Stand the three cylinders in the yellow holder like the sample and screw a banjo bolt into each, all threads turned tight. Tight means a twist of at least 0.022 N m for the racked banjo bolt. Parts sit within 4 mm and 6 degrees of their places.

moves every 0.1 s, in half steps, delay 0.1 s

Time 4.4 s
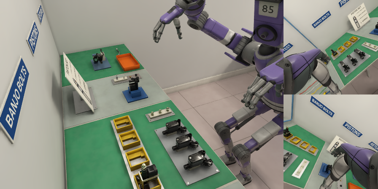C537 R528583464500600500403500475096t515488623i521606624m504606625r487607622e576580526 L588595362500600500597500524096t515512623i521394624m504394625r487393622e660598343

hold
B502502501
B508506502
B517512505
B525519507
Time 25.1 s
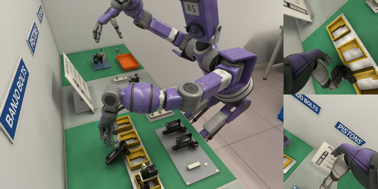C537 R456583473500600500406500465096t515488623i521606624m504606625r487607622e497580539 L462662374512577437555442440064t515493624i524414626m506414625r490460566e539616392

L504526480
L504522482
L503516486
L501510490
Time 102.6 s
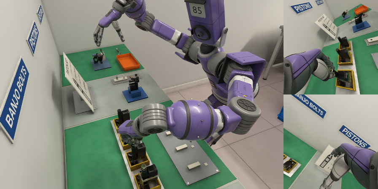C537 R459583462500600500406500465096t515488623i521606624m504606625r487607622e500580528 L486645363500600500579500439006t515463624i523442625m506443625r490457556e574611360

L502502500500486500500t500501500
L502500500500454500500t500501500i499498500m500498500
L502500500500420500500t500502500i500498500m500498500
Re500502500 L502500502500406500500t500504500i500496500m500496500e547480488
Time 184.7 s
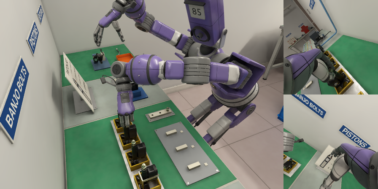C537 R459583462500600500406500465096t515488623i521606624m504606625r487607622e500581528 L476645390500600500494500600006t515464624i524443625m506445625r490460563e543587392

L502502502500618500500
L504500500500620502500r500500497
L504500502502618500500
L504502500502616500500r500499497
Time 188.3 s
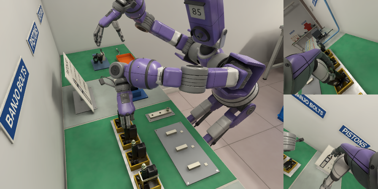C537 R459583462500600500406500465096t515488623i521606624m504606625r487607622e500581527 L476646390500600500466500594013t515467624i524439626m506440625r490457556e541594390

L500500500500430500500e458514572
L500498502500470500500i500498500m500498500r500501501
L500498502500494500500r500501502
L500500500
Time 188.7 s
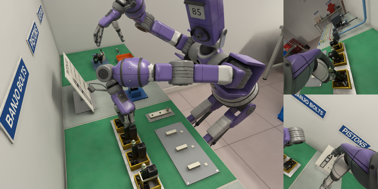C537 R459583462500600500406500465096t515488623i521606624m504606625r487607622e500581527 L476645390500600500431500572013t515467624i524439626m506440625r490457556e533596404

Lt500501501i500501500m500499501r500502507
Lt500497501i500506500m500504501r500502509
L500500500500504500500t500496501r500501507
L500500500500506500500t500494500i500506500m500505500
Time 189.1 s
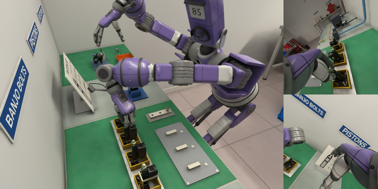C537 R459583462500600500406500465096t515488623i521606624m504606625r487607622e500581527 L476645390500600500431500573012t515466625i524440626m506440626r490460564e533596405

L500500500500508500500t500494499i499500499m500506499
L498500500500530500500i499504499m500502499
L498500500500566500500t501490496i498506497m500505497r500500498e536458455
L500500502500590500500t501489496i499508498r500500497
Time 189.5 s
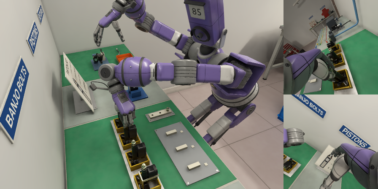C537 R459583462500600500406500465096t515488623i521606624m504606625r487607622e500581527 L476645390500600500440500580008t515464625i524441626m506442626r490460566e535594402

L504500502500606500500t501488496m500506497
L504500502502618500500t502487495i498508497m500506497r500500497
L504500502502622500500t502486495i498509497m500507497r500500497e582514399
L502500502502622502500
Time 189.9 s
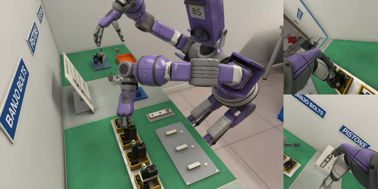C537 R459583462500600500407500465096t515488623i521606624m504606625r487607622e500581527 L476645390501600500523500597005t515462624i525441626m506443625r490460562e548586386

L502500500502620502500m500505498r500499497
L502500500500616500500i497511496m500503499
L502502500500610500500e564530451
L502502498502602500500m500502499r500499497
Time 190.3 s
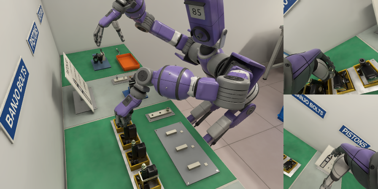C537 R459583462500600500406500465096t515488623i521606624m504606625r487607622e500581527 L477645390500600500589500545003t516462624i525441626m506446624r490459559e565593368

L500502498502600500500
L500502498500596500500
L500502498500594500500e485554493
Re500500500 L498502498500600500500e460574505
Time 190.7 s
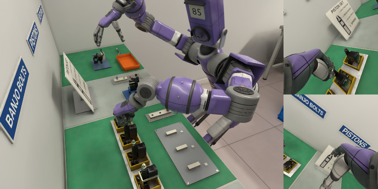C537 R459583462500600500406500465096t515488623i521606624m504606625r487607622e500581527 L477645389500600500597500475004t515462624i525441626m506446624r490458556e571601362

L498502498500602500500e440576521
L500502500502570502500
L502502502502530502500
L502500502498508500500
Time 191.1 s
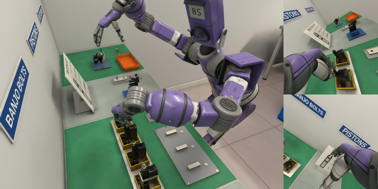C537 R459584461500600500406500465096t515488623i521606624m504606625r487607622e500581527 L476645389500600501568501427003t515462624i525442626m506446624r490458556e562614365

Lt500489496m500500501r500499499
Lt500490497i497510497m500499501
Lt500492498i498508498r500499500
L500502500500498500500t500497499i499503499r500500501
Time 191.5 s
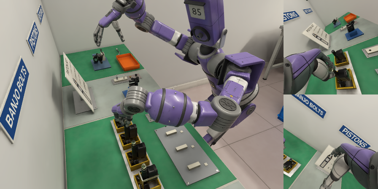C537 R459583462500600500406500465096t515488623i521606624m504606625r487607622e500581527 L477645389500600500566501425004t515463624i524442626m506446624r490457555e562614366

L500502500500496500500t501500500i500499500m500500499r500501501
L500502500500494498500t501500500i500498500m500499500
L500502500500494498500t501501500i500498500m500498500
L500500500500494500500t500502499i500498499m500497500
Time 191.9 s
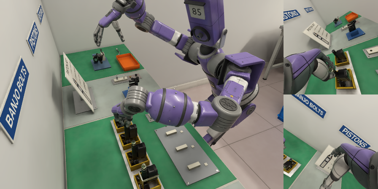C537 R459583462500600500406500465096t515488623i521606624m504606625r487607622e500581527 L477645389500600500568500427007t515464625i525440626m506445624r490458556e562614365

L500500500500490500500t500504499i500496499m500494500
L500500502500460500500t500506499i499494499m501490501r500501504
L500500502500426500500t500505501i499496500m501490502r500501505
L502500502500406500500i499499500m500494501r500501505
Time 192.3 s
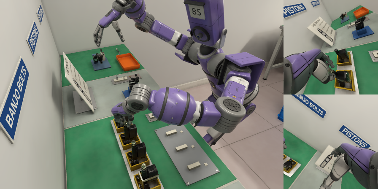C537 R459584462500600500406500465096t515488623i521606624m504606625r487607622e500581527 L477646389501600500578500437015t515468624i524436625m506439624r490458557e565613364

L500500502500400500500m500499501r500501505
L498498502500398500500r500501505
L498498502500392500500
L498500502500382500500m500501500
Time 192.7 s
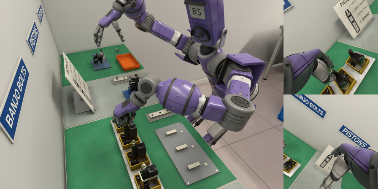C537 R459583462500600500406500465096t515488623i521606624m504606625r487607622e500581527 L477646390501600500599499513021t515471625i524435625m506434625r490460565e570609362

L498500502500380500500
L496498500498380500500e422474557
L496500500498378498500
L498502502500378498500e419460583
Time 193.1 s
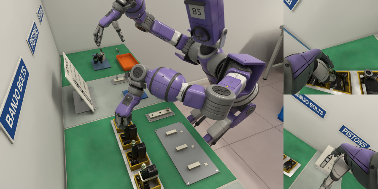C537 R459583462500600500406500465096t515488623i521606624m504606625r487607622e500581527 L476645390499600501554500584021t515471625i524435625m506435625r490460566e557604370

L500504502500378496500e426440598
L500496500498378498500e431440610
L498494500498390500500e436476602
L498498500498404500500e445510589
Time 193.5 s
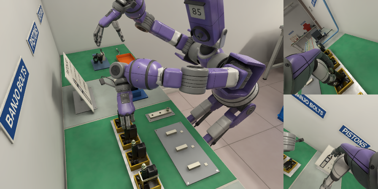C537 R459583462500600500406500465096t515488623i521606624m504606625r487607622e500581527 L476646390500600500468500595021t515471625i524435625m506435625r490460566e541595390

L500504500500426498500e458516578
L500500500500460500500
L500496500
hold
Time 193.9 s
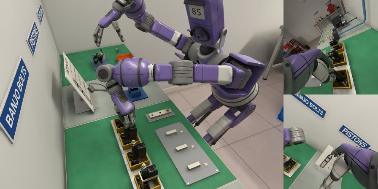C537 R459584462500600500406500465096t515488623i521606624m504606625r487607622e500581527 L476646390500600500431500573021t515471625i524435625m506435625r490460566e533596405

hold
L498502500500502500500t500493499i500504500m500505500
L500500500500504500500
L500500500500506500500t500494500i500504500m500505500
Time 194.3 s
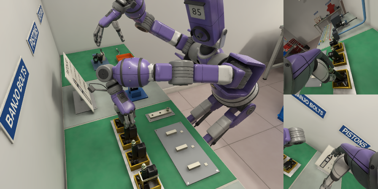C537 R459583462500600500406500465096t515488623i521606624m504606625r487607622e500581527 L476646390500600500432500573016t515468625i524437625m506437626r490460566e533596405

L500500500500506500500t500496500i500505500m500506500
L500500500500506500500t500497500
L500500500500514500500t500499500i500501500m500501500
L500500500500546500500t501494498i499502499m500503498r500500499
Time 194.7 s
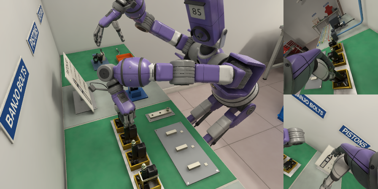C537 R459583462500600500406500465096t515488623i521606624m504606625r487607622e500581527 L476645390500600500435500576008t515464625i524440626m506442626r490460566e534595403

L500500500500580500500t501489496i499504498m500505497r500500497e548454444
L500500500500602502500t501486494i499507497m499507496
L502502502502612500500t501487495r500500497
L502500502502618500500i499507498r500500497e577498407
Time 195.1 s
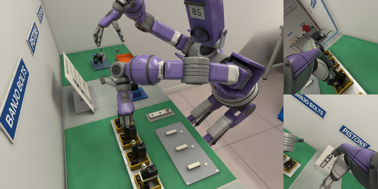C537 R459583462500600500406500465096t515488623i521606624m504606625r487607622e500581527 L476646390500600500481500598006t515462624i524440625m506442625r490460564e542588393

L502500502502620500500i498508498e580528401
L502500500500620500500m500505498r500500497
L504500500500618500500e580532427
L502500500502616500500i498510497m501502500r500499497
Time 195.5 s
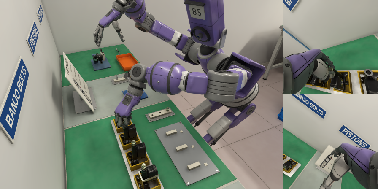C537 R459583461500600500407500465096t515488623i521606624m504606625r487607622e500581527 L476646390501600500572500569004t516461623i524440626m505445624r490460560e559591373

L502502500502604500500e557532457
L502502498502600500500
L500502498502598500500t500488496r500499498
L498502498502592502500
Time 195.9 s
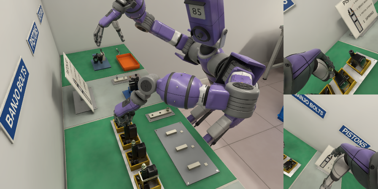C537 R459583462500600500406500465096t515488623i521606624m504606625r487607622e500581527 L477645390501600500600499499004t516461623i524440626m506446624r490459557e571597364

Re500502500 L498502498500596502500e476566498
L500502498498600500500e451582512
L502504498500588500500
L500504500502550500500
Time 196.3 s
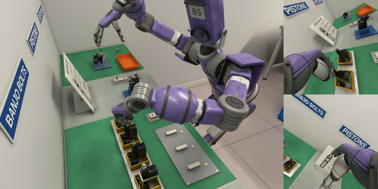C537 R459584462500600500406500465096t515488623i521606624m504606625r487607622e500581527 L477645389500600500576500435004t515461624i524440626m506446624r490458556e566611363

L500502502
Lt500488496i498509496m500501500r500499500
hold
Lt500493498i499505498m500501500
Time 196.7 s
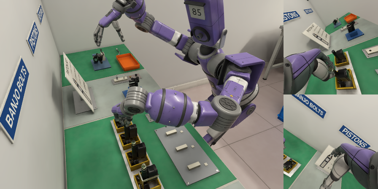C537 R459583462500600500406500465096t515488623i521606624m504606625r487607622e500581527 L477645389500600501566501425004t515462624i524441626m506446624r490458556e562613365

L500502502498498500500t500499499i500501500m501500500r500501500
L500502502498496500500t501500500i500499501m500499500
L500502500498494498500t500501500i500498501m500498500
L500502500500494498500t500501500i500498500m500497500
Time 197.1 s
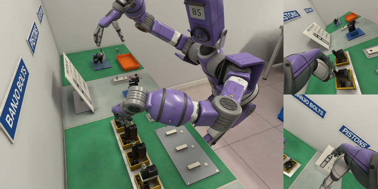C537 R459583462500600500406500465096t515488623i521606624m504606625r487607622e500581527 L477645389500600500567501426007t515464624i524439626m506445624r490458556e562613365

L500502502500492500500t500502500i500497500m500496501
L500502500500478500500t500506500i500495499m500491501r500501503
L500502502500442500500t500506500i500496500m500489502r500501505
L502500502500412500500i500499500m500489502r500500507
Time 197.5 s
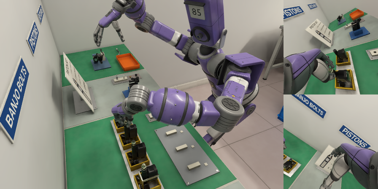C537 R459583462500600500406500465096t515488623i521606624m504606625r487607622e500581527 L476646389501600500577500437016t515468624i524435626m506439624r490459557e564613364

L502498502500404500500m500497501r500501506
L500498502500402500500m500501500r500501505
L498500502500396500500
L496500502500386500500
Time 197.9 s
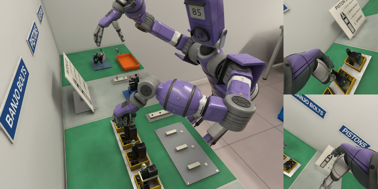C537 R459583462500600500406500465096t515488623i521606624m504606625r487607622e500581527 L477646390501600500600499502021t515471624i524435626m506434625r490460565e570609361

L496498502500380500500
L496498502500378500500
L498498500498380500500
L498502502498378498500e418472575
